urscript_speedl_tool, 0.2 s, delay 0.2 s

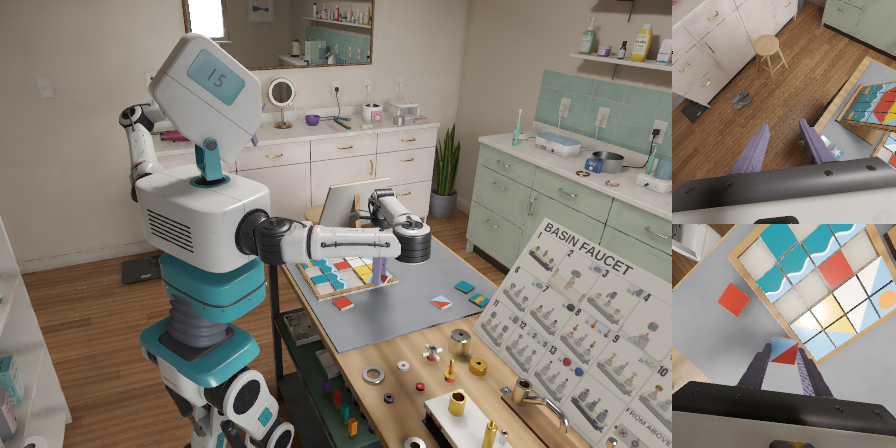R 143 781 1201, 1 100 -1, 40 0 92, 46. L -320 479 1630, 18 87 46, 93 0 -36, 55. Base. Camera 850, 0 45 89, 100 -1 0

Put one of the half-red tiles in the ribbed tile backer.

speedl(in_tool([0.120, 0.052, 0.042, 0.00, 0.02, -1.31]), a=5) # right
rq_move(182) # right
speedl(in_tool([0.000, 0.000, 0.000, 0.00, 0.00, 0.00]), a=5) # left
rq_move(145) # left
set_base([0.000, 0.000, 0.00])
